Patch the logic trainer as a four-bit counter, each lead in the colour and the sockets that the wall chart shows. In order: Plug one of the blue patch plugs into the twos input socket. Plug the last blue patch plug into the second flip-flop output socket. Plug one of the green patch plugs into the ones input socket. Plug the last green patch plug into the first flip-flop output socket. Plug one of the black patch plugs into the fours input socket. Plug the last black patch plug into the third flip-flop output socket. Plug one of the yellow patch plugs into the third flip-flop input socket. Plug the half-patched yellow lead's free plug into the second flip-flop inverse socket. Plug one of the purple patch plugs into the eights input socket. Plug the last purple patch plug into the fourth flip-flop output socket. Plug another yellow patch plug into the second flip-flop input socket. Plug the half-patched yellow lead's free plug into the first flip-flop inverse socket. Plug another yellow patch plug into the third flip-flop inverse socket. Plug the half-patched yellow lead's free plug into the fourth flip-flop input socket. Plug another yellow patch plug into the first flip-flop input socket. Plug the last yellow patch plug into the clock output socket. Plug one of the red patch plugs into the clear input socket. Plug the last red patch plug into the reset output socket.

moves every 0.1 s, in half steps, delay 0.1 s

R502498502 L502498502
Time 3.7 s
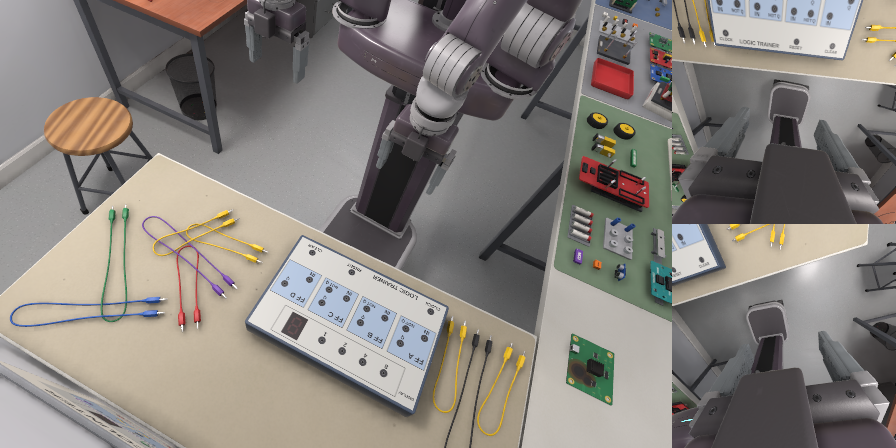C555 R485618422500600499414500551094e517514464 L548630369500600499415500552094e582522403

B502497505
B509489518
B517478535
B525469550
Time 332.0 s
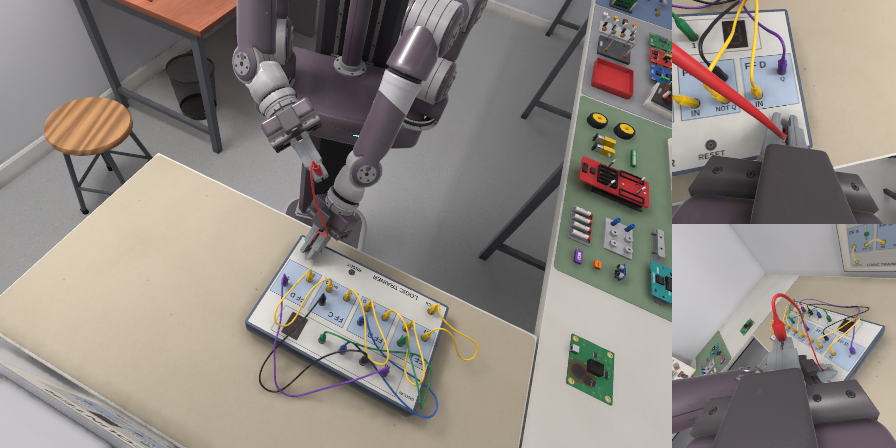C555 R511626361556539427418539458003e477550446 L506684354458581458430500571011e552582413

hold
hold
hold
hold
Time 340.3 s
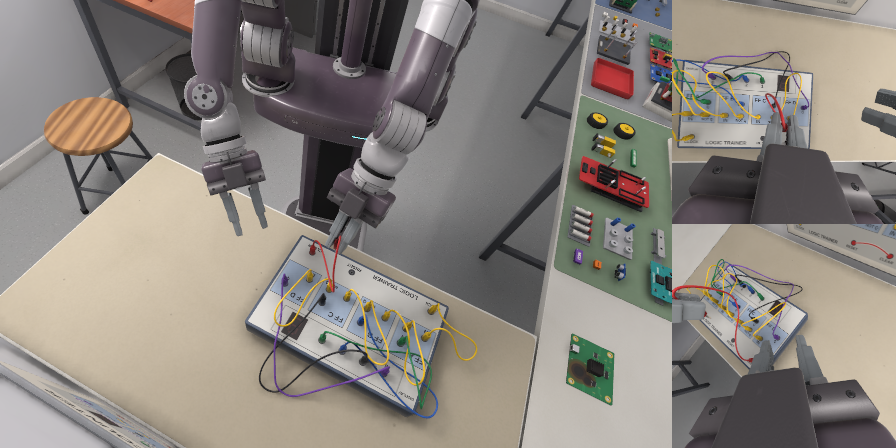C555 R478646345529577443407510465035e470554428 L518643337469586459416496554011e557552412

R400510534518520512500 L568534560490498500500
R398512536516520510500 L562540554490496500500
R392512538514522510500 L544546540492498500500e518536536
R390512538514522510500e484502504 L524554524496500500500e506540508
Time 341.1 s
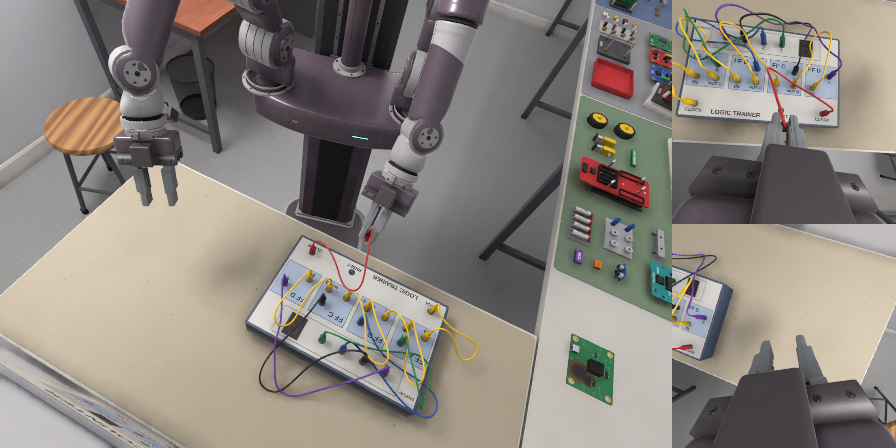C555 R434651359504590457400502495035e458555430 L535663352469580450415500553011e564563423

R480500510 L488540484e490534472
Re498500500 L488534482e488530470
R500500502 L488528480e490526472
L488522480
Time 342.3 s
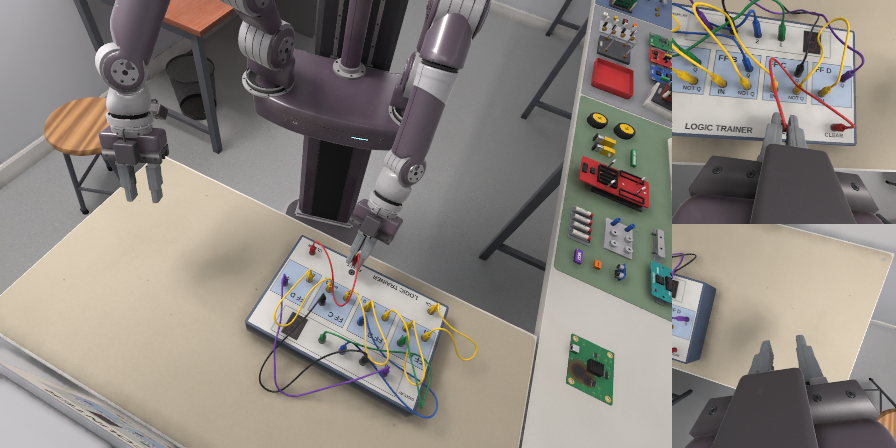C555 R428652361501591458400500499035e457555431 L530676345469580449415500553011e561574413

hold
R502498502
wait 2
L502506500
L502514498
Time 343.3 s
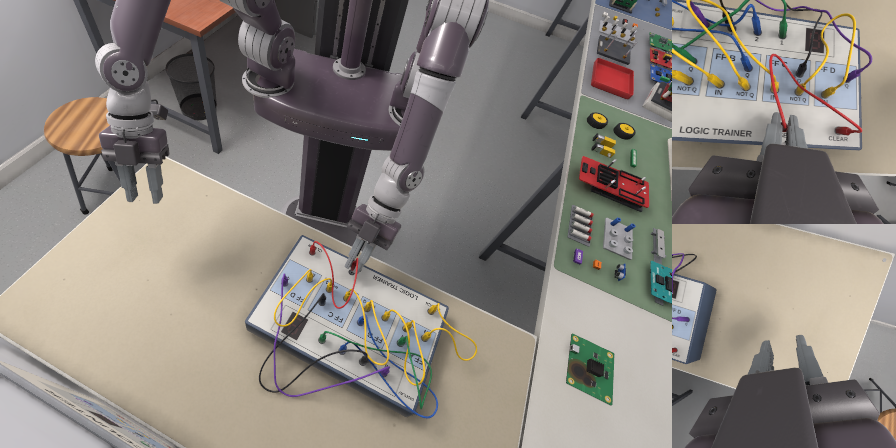C555 R428652361501591458400500499035e457555430 L530679344469580449415500553011e560576411

L500510500
L500516502
L502514500
L502510500
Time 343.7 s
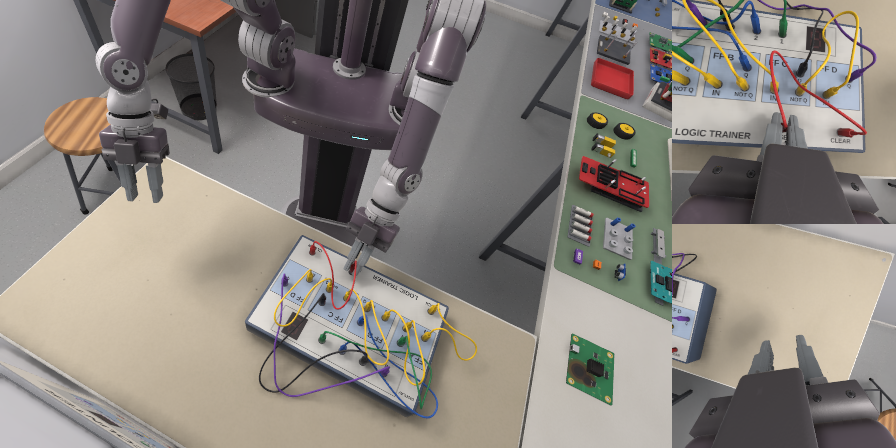C555 R429651361501591458400500499035e457555430 L530681343468580449415500553011e560578411

hold
hold
L500516500
L500526500
L500530500
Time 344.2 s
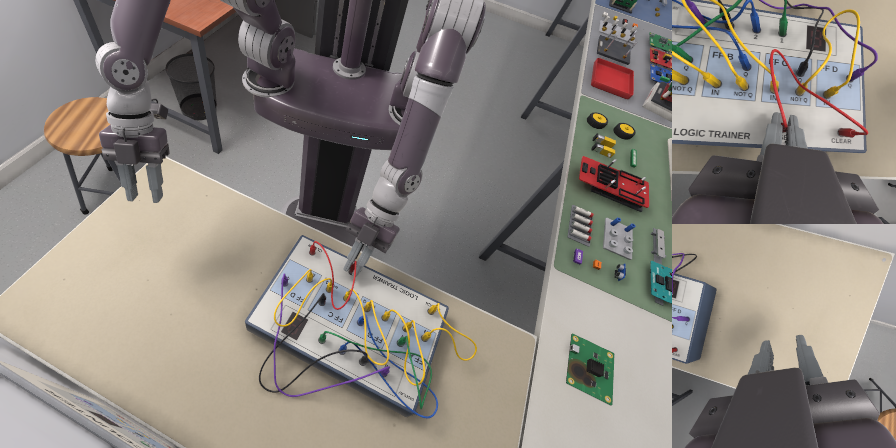C555 R428651361501591458400500499035e457555430 L530682343468580449415500553011e560579411

L500530500
hold
hold
hold
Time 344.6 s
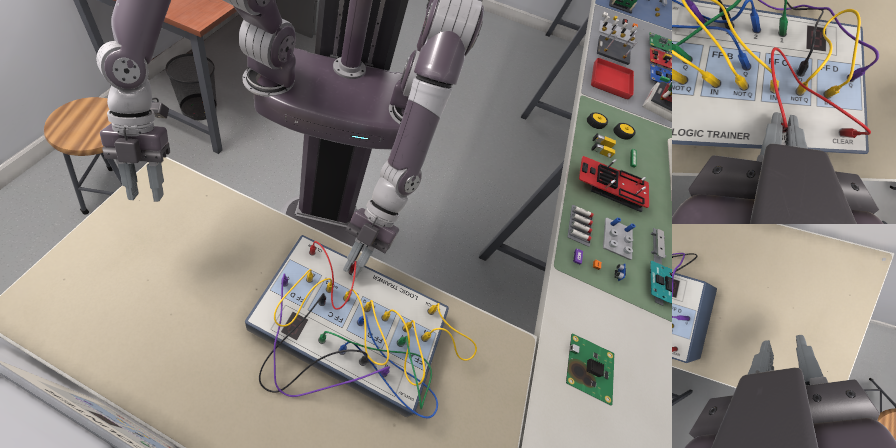C555 R429651362500591458400500499035e457555430 L530682343468579448415500553011e560581411

L502528502
L504530504
L504530506
L504524506
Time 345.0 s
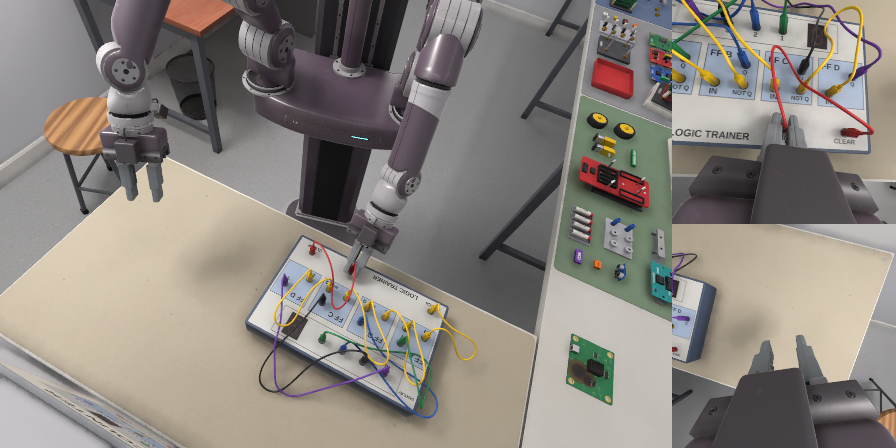C555 R428651362501591458400500499035e457555430 L530684343468579448415500553011e560582411

hold
hold
hold
L504512504
L502502502
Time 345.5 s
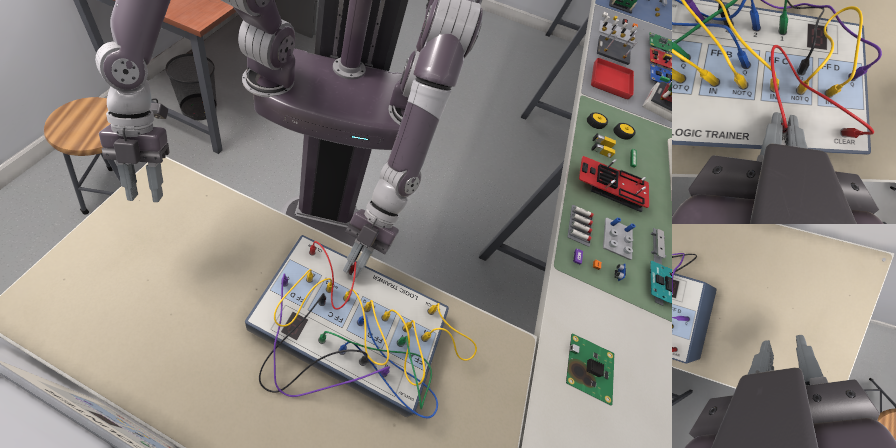C555 R428651362501591458400500499035e457555430 L530684343468578447415500553011e560582412

L502500502
hold
hold
hold
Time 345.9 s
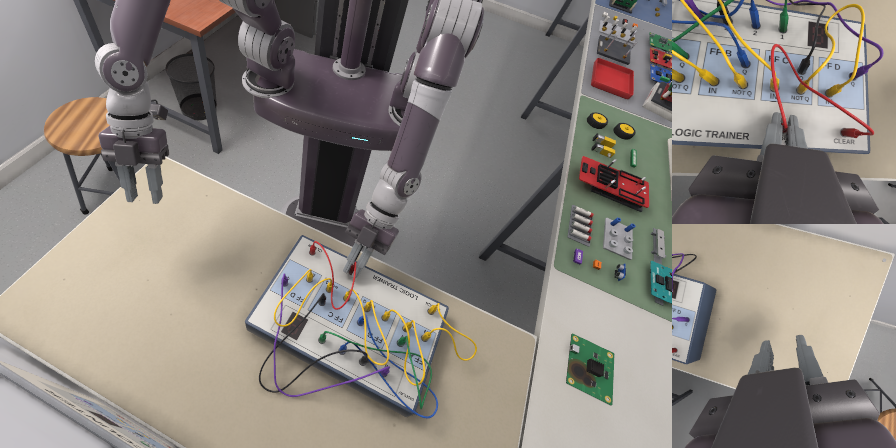C555 R428651361501591458400500499035e457555430 L530684343468580449415500553011e560581411

L502498502500500498539
hold
hold
hold
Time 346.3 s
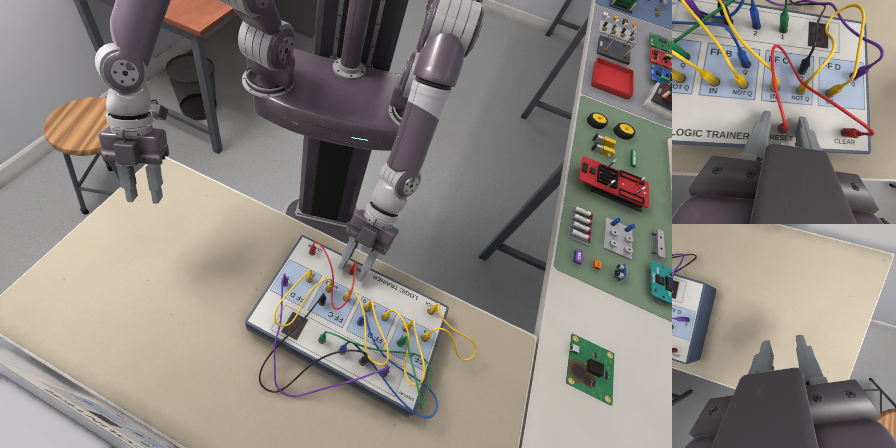C555 R428651361501591458400500499035e457555430 L530684343469580449415500553050e560581411

L502498504
L506486512
L512472520
L516460526
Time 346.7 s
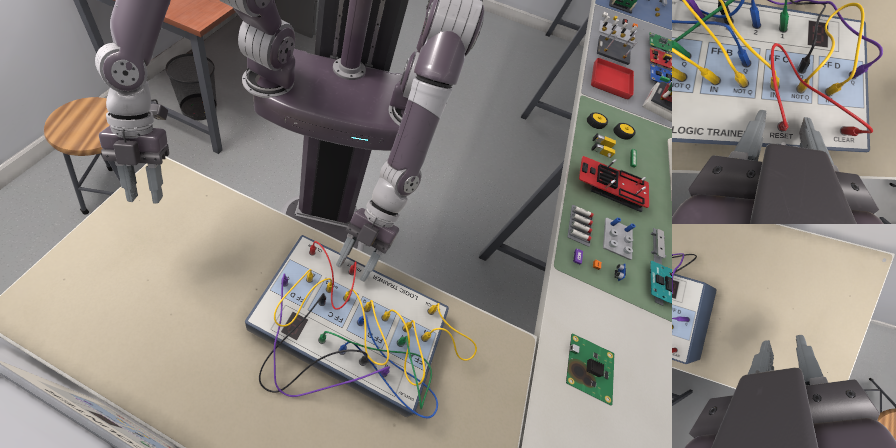C555 R428652361501591458400500499035e457555430 L530682344469580449415501553050e560580412

L520454530
Re500498500 L520448530e510444522
Re500498498 L518440530e510438524
L518422530
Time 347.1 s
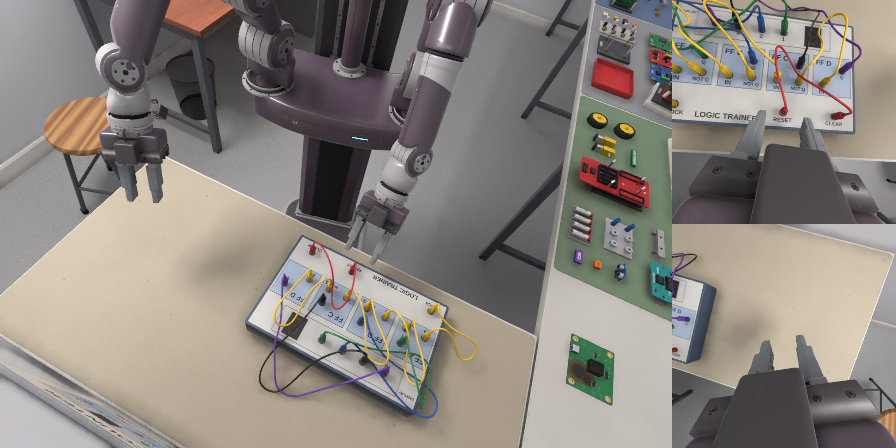C555 R429651361501591458400500499035e457555430 L534673350469580449415501553050e563570419

L520408532
L520408532
L518420528
L514442522
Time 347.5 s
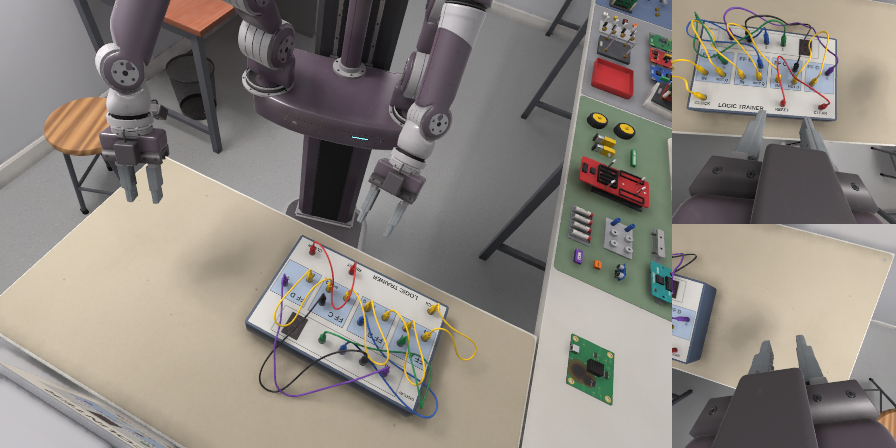C555 R429651361501591458400500499035e457555430 L538654357469580449415501553050e566554429

L510462514
L506480506
hold
hold
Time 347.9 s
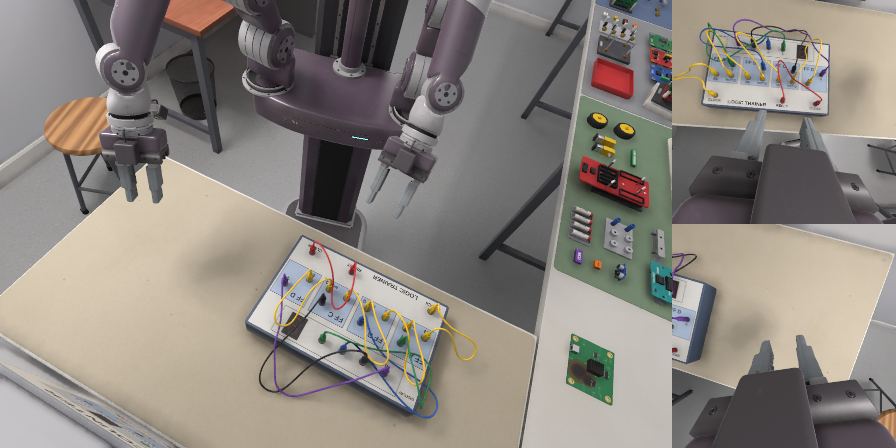C555 R428651361501591458400500499035e457555430 L540645360469580449415501553050e568547435

hold
L500498502
hold
hold
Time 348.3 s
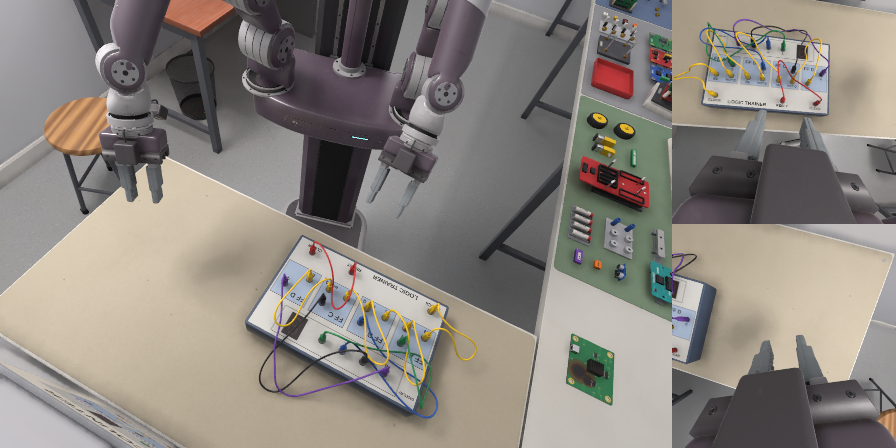C555 R429651361501591458400500499035e457555430 L540645360469580449415501553050e568547435

hold
hold
hold
hold
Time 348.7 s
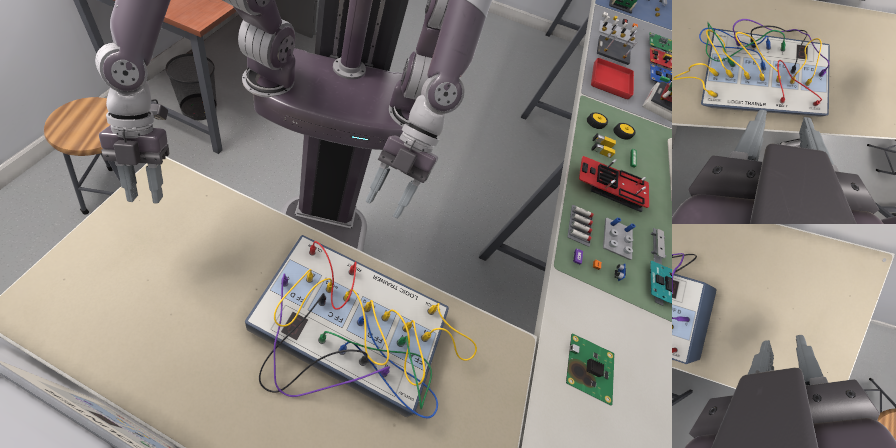C555 R428651361501591458400500499035e457555430 L540645360469580449415501553050e568547435

hold
hold
hold
hold
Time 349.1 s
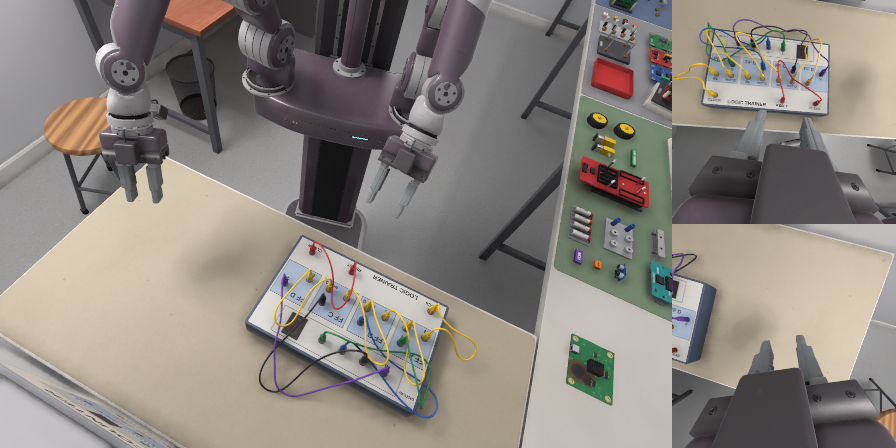C555 R429651361501591458400500499035e457555430 L540645360469580449415501553050e568547435

done
